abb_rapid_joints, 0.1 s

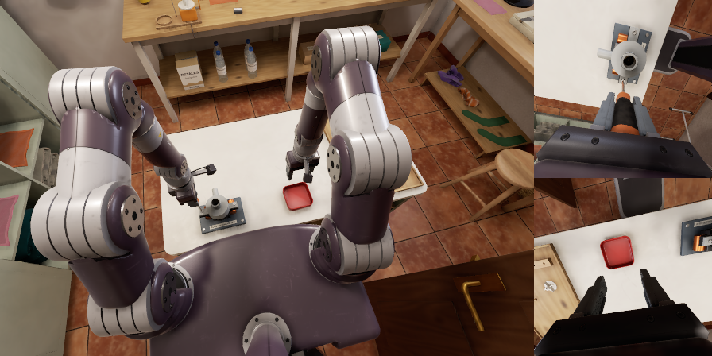R joints 5 33 29 112 1 6 -7, 364 -216 224, -1 0 -100, 0 100 0, 60. L joints -8 32 30 114 164 -4 -64, 356 151 224, 1 2 -100, -100 -4 -1, 30. Torso joints 934. Base. Head -13 63. Camera 3 -16 969, 44 -11 -89, -23 -97 0
T_ROB_R: MoveAbsJ [5.2,32.9,29.1,111.9,1.2,6.4,-6.5], vmax, fine, tool0;
T_ROB_R: g_MoveTo 59.9;
T_ROB_L: MoveAbsJ [-8.0,32.0,30.2,113.5,164.0,-4.0,-63.9], vmax, fine, tool0;
T_ROB_L: g_MoveTo 29.9;
Set_torso [933.6];
Set_base [0.0,0.0,0.0];
Set_head [-13.5,62.9];

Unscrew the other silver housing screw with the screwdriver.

T_ROB_R: MoveAbsJ [5.1,32.9,29.0,111.9,1.0,6.6,-6.3], vmax, fine, tool0;
T_ROB_L: MoveAbsJ [-7.5,33.0,29.8,113.4,166.1,-3.1,-38.5], vmax, fine, tool0;
T_ROB_L: g_MoveTo 0.0;
